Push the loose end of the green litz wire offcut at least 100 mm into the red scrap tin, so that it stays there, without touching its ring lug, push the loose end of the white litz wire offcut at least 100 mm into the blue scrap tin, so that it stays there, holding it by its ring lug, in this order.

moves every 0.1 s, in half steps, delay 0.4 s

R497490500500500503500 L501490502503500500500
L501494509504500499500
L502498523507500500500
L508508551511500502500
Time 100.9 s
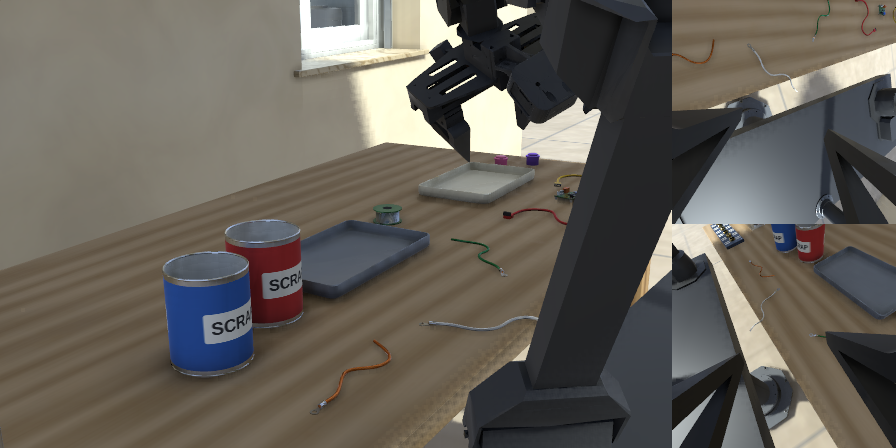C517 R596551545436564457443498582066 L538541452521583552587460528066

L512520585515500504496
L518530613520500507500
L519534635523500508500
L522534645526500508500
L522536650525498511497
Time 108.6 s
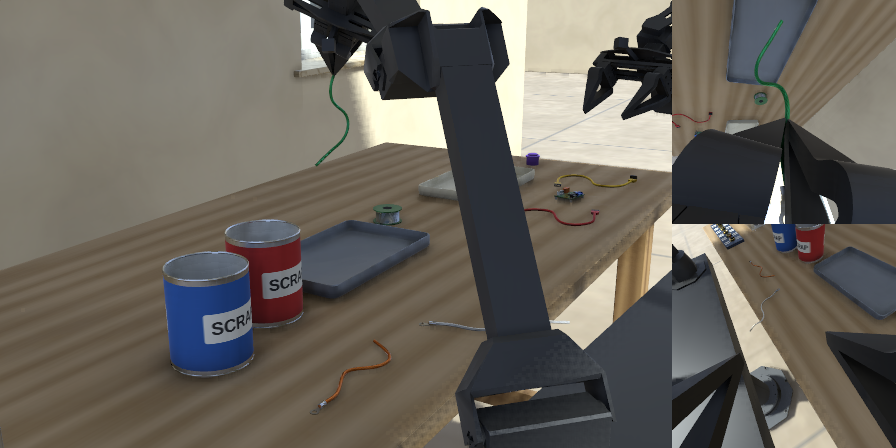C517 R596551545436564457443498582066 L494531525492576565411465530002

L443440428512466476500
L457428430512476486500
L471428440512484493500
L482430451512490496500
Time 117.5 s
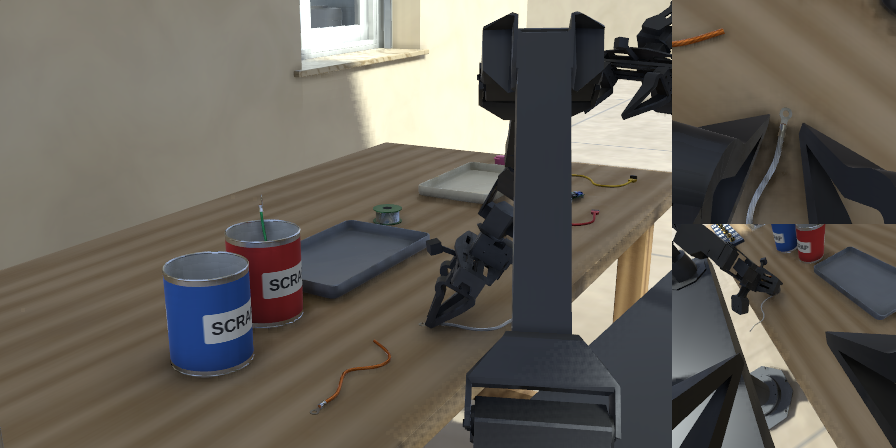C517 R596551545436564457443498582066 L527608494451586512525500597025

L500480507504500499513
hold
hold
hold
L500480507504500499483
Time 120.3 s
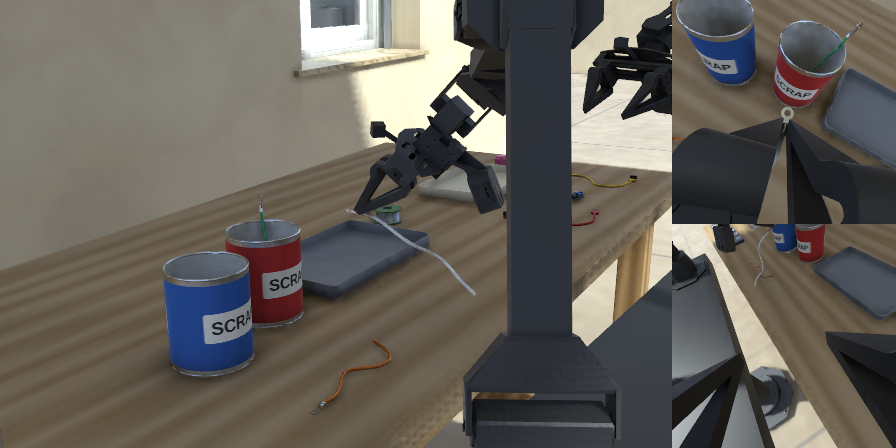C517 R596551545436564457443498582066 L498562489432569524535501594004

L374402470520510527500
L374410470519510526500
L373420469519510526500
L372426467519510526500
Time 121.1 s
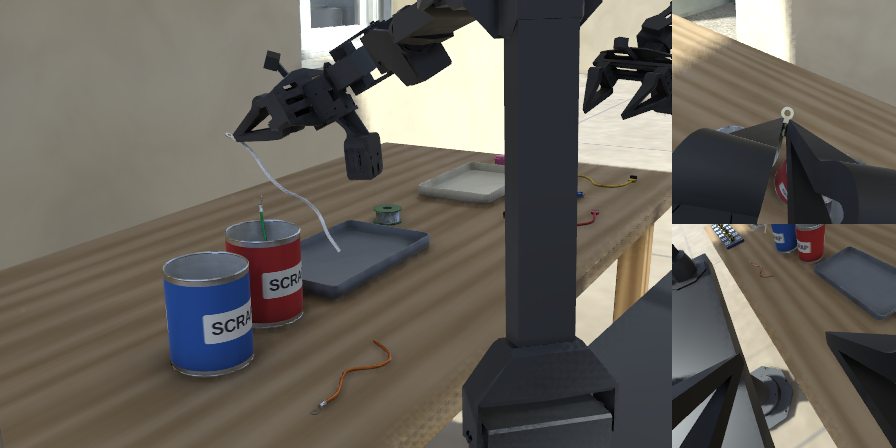C517 R596551545436564457443498582066 L464542484421547539544500590004

L406446472514506519500
L430458479511506515500
L457470489
hold
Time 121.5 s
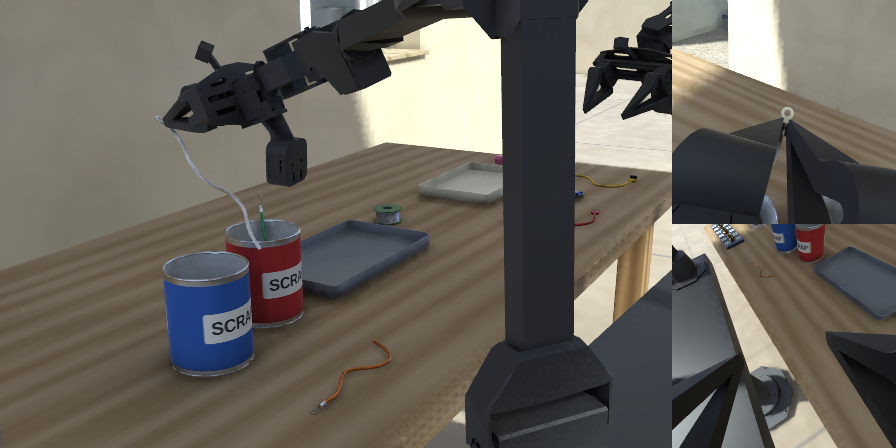C517 R596551545436564457443498582066 L445536480418534545548499588004

L488480501
L494480502504500505500
hold
hold
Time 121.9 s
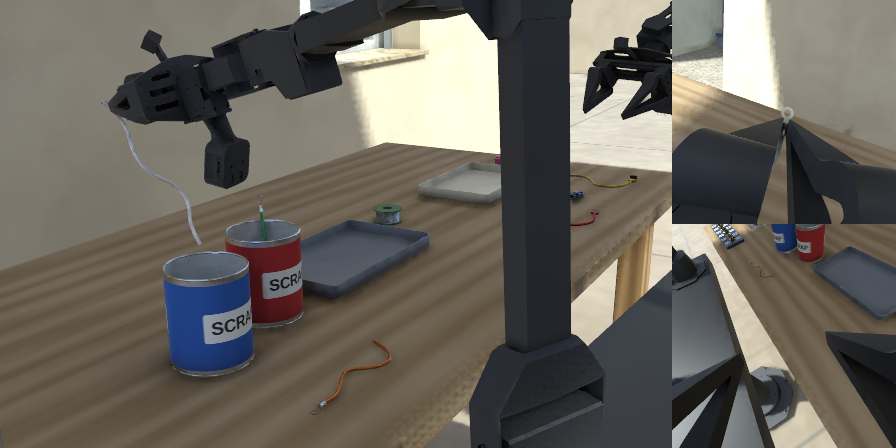C517 R596551545436564457443498582066 L435532476417527549550498586004

L503484500504500505500
L510490503506500508500
L522498504509500513500
L536512506510500517500
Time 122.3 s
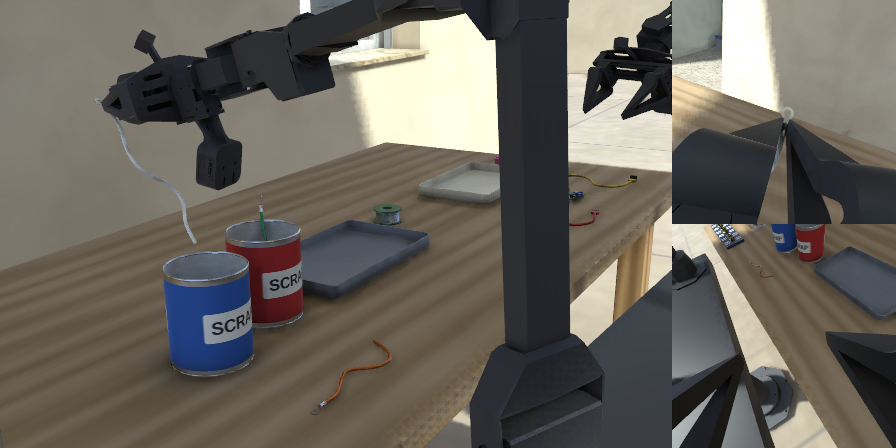C517 R596551545436564457443498582066 L434532477417527549551499586004

L544524505510500520500
L545534504508500521500
L541548502
L533566501501502512500
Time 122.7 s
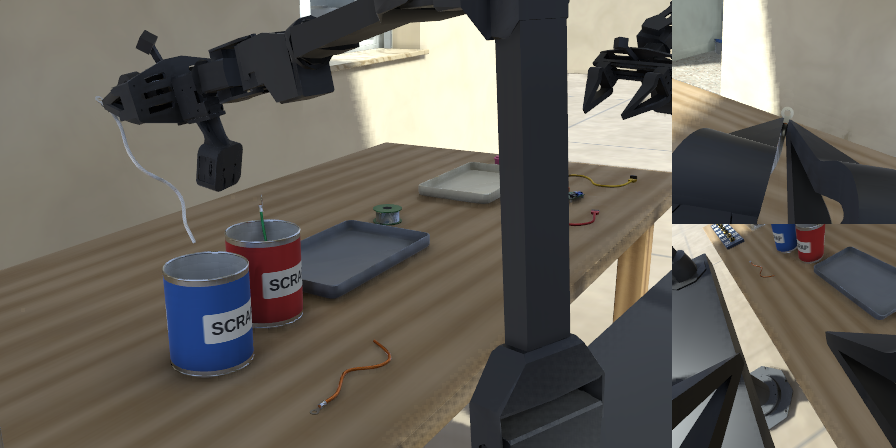C517 R596551545436564457443498582066 L436534477416521549550497587004

L526576498500502507500
L520582497
L520580497
L519576499
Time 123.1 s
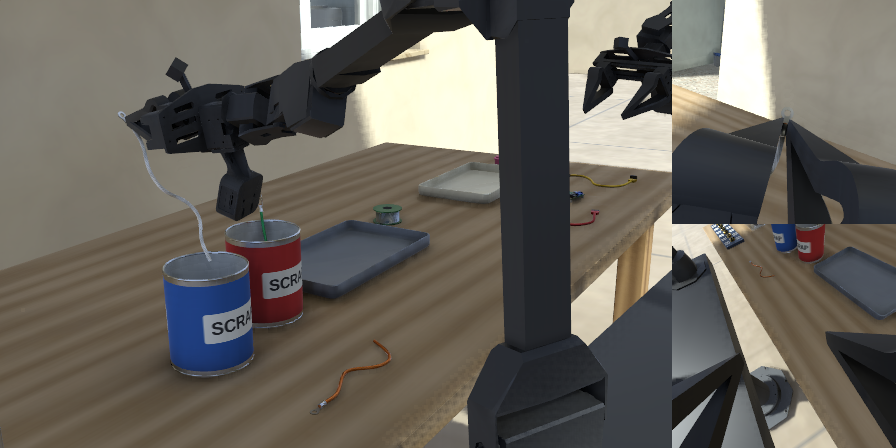C517 R596551545436564457443498582066 L441540477414513550550497587004

L518568497
L516560498
L514548499
L513540501
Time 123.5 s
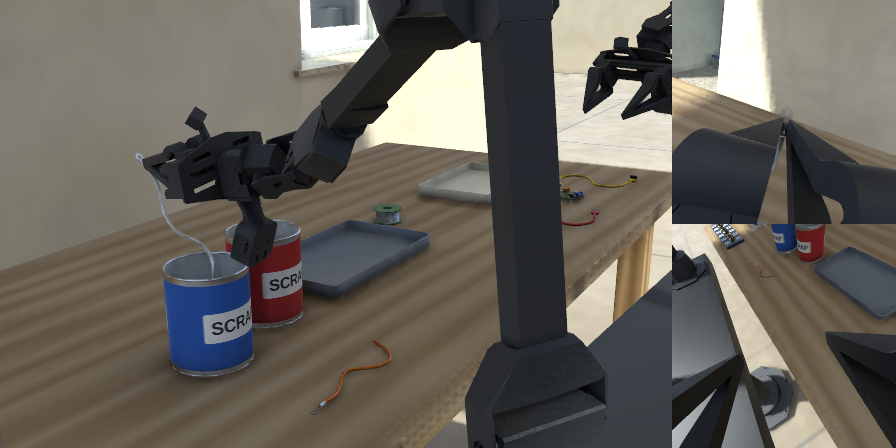C517 R596551545436564457443498582066 L445554477414512550550497586004

L510528500
L507520500
hold
hold
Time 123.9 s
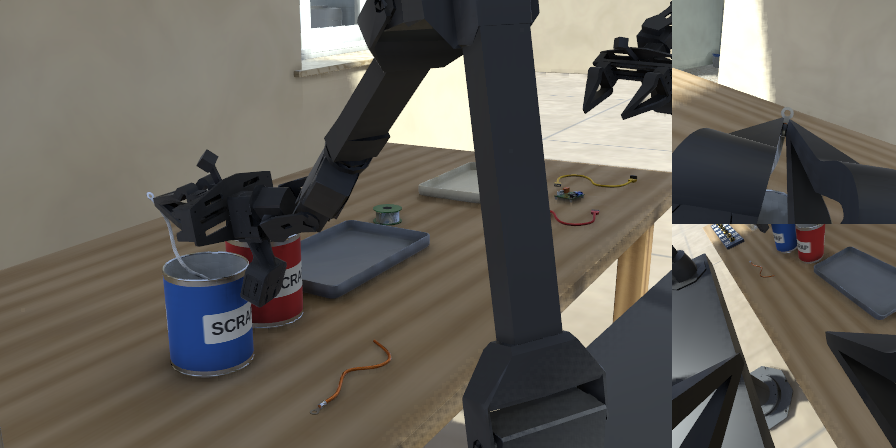C517 R596551545436564457443498582066 L446563477414512550550497586004

hold
hold
L503486500502500503529
L503480500505500504540
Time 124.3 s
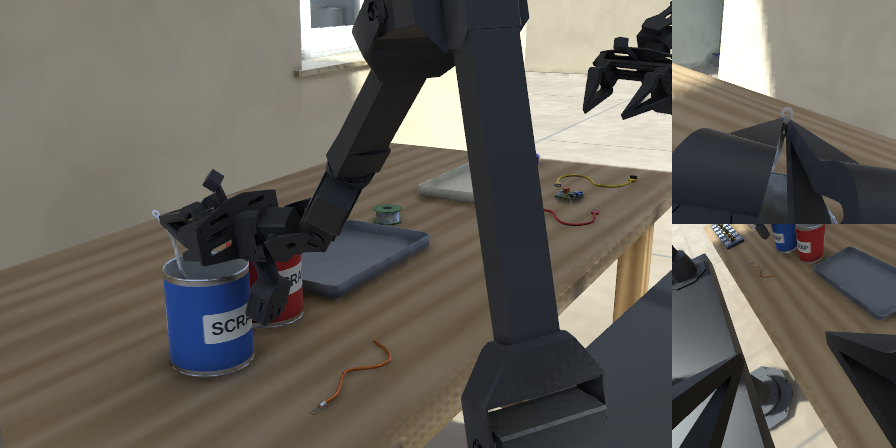C517 R596551545436564457443498582066 L447567476414512550550498586004

L503474500505500504540
L503468500506500505524
L509464496
L516458491
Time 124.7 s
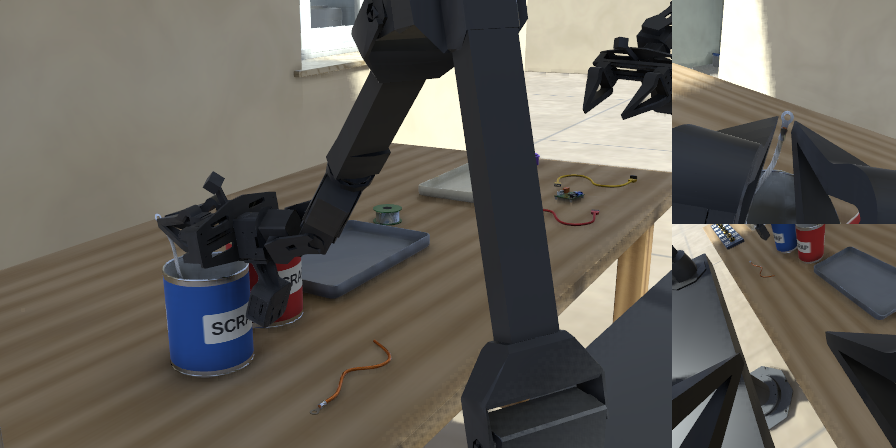C517 R596551545436564457443498582066 L447567476414512550550498586043

L530446480505500504500
L543430471506500501500
L552420467501500494500
L557420466497502485500
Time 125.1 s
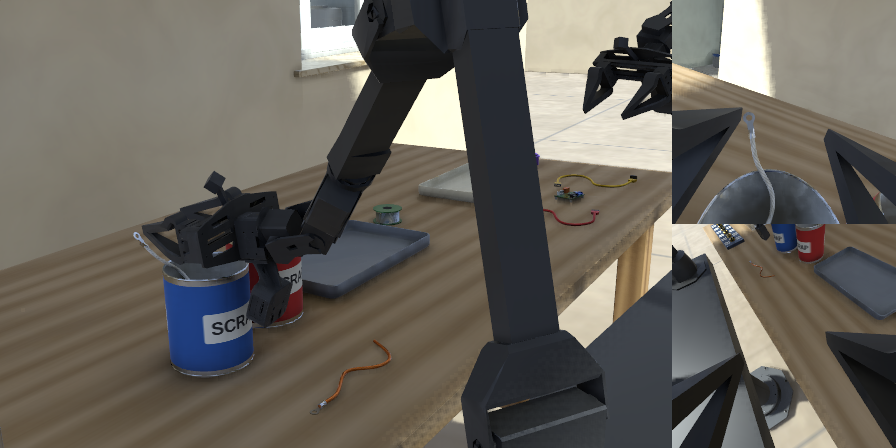C517 R596551545436564457443498582066 L448567476414512550550498586066

L557424466491502474500
L555426467488502467500
L555428467486500461500
L554426473488500459500
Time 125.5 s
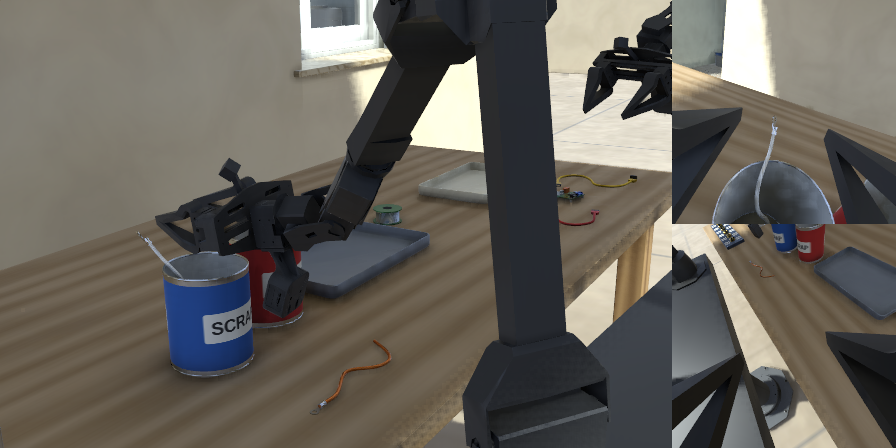C517 R596551545436564457443498582066 L455560471415518549550500587066

L555422477492502459500
L552426480493502460500
L544432485498502467500
L533442488500500476500
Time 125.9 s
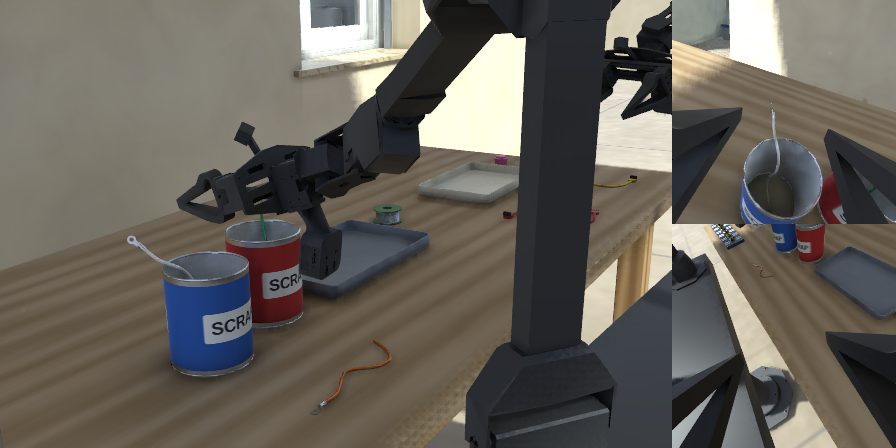C517 R596551545436564457443498582066 L462555466419539544549503587066

L522452494
hold
hold
L504464499508500501500
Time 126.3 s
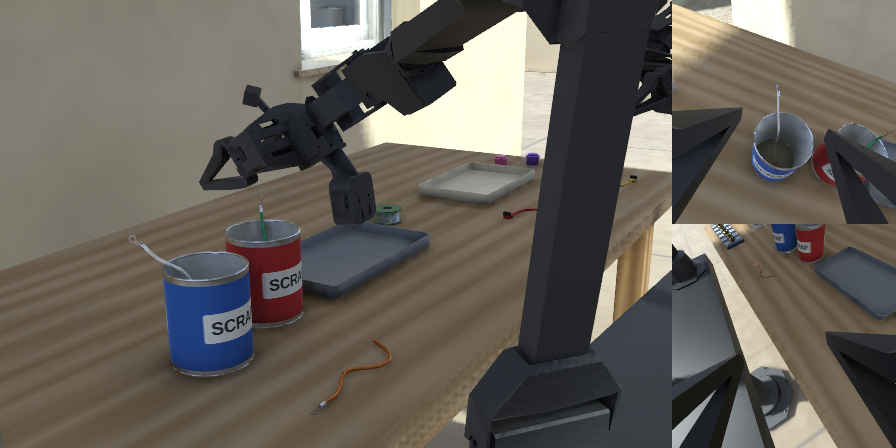C517 R596551545436564457443498582066 L468550463429558541550500586066

L502464499
hold
hold
hold
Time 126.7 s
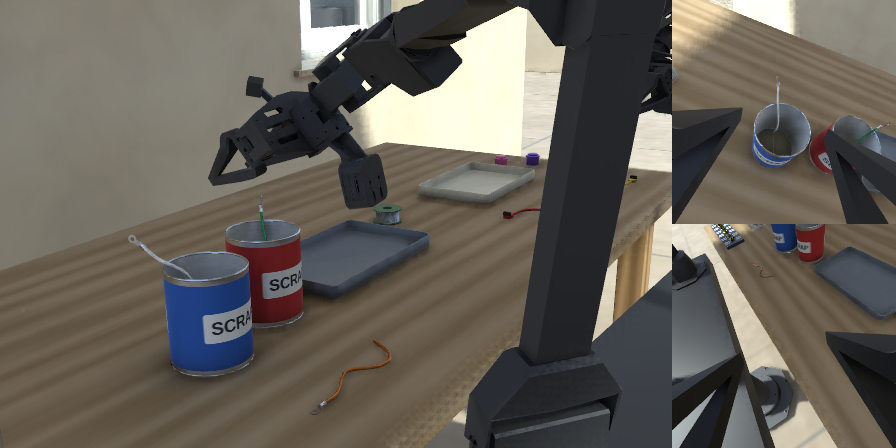C517 R596551545436564457443498582066 L469549463431560540550499587066

hold
hold
hold
hold
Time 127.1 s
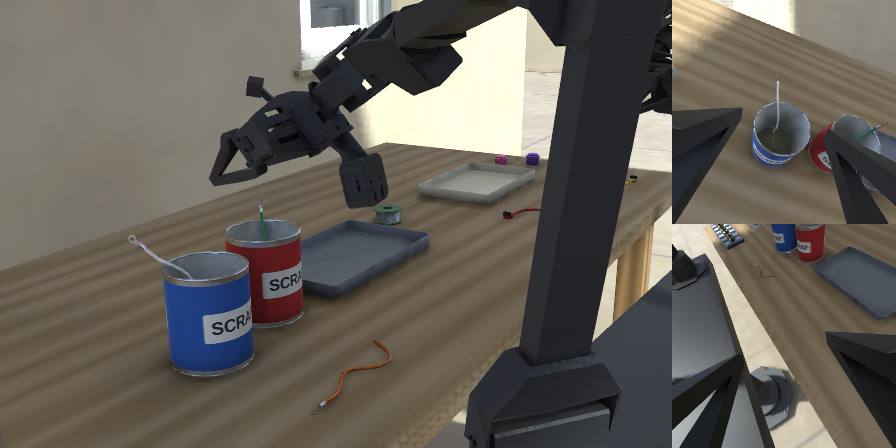C517 R596551545436564457443498582066 L470549463431560540550499587066

hold
hold
hold
hold
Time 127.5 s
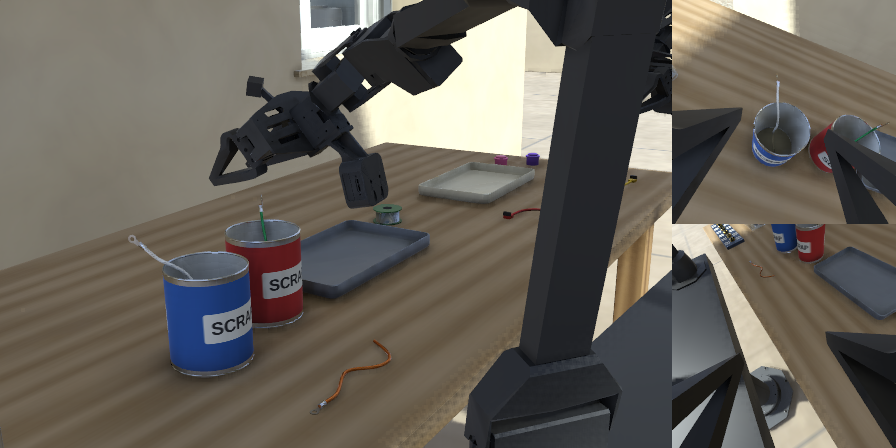C517 R596551545436564457443498582066 L470549463431560540550499587066

done
